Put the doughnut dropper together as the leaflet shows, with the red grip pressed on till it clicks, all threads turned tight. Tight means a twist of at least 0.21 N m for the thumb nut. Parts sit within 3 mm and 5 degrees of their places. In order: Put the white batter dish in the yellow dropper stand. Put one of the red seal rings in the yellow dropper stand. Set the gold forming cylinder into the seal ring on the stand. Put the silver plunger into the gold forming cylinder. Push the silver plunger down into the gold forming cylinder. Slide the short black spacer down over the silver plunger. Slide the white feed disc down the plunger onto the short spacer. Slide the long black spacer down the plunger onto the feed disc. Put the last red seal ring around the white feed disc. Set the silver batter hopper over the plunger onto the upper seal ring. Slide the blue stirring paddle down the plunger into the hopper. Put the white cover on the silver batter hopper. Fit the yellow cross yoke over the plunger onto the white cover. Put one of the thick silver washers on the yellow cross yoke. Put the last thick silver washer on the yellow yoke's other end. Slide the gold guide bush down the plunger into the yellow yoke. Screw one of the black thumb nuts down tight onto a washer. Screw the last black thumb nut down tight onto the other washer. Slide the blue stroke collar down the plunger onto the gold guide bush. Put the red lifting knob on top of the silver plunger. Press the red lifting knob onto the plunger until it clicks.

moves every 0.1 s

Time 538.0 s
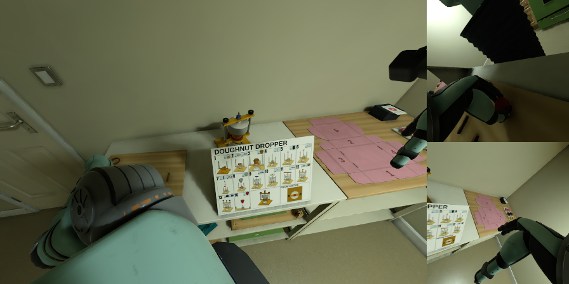C544 R577543289500600500578500562081t513490603i518589604m503590605e591491207 L404654322500600500408500540025t513479605i517442605m503442605e406599267 E552541

L500486499
L500487499
L501490499e498497499
L500492499
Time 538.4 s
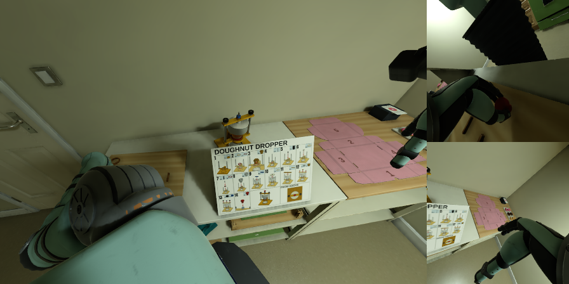C544 R577543289500600500578500562081t513490603i518589604m503590605e591491207 L404649322500600500408500540025t513479604i517442606m503442605e404597266 E552541

L500494500t500493498i500506498
hold
L501498499i500505499
Lt501490498i500506499
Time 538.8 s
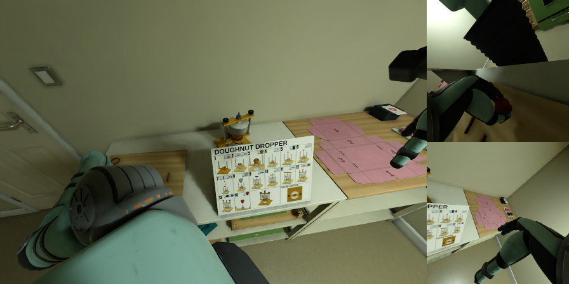C544 R577543289500600500578500562081t513490603i518589604m503590605e591491207 L404648322500600500408500540025t512480604i518443605m503442605e403596266 E552541

Lt501489498i500507499m500503499
Lt501489498
Li499508498
Li499507498
